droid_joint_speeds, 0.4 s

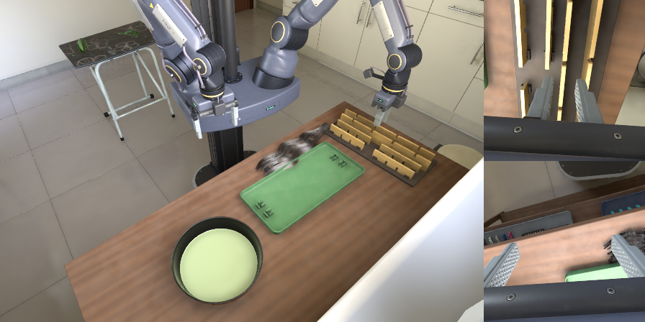R joints -17 4 -8 137 -27 46 29, 279 -200 163, 0 0 -100, 0 100 0, 110. L joints 6 31 -10 100 -20 45 12, 459 319 105, 0 0 -100, -21 98 0, 26. Torso joints 512. Base. Camera 946 -443 748, -62 30 -72, 47 88 -4

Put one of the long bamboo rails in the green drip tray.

[0.00, 0.00, 0.00, 0.00, 0.00, 0.01, 0.00, 0.00, 0.09, 0.34, 0.01, -0.21, 0.02, -0.15, -0.03, 0.77, 0.000, 0.000, 0.000, 0.000]
